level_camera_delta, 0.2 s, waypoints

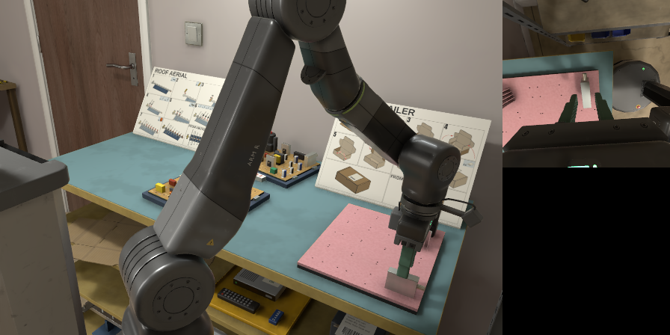R 319 488 648, 0 100 0, -53 0 -85, 32. Base. Camera 568, 1 41 91, 100 -3 0

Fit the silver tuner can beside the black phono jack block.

R500508500 B500500500
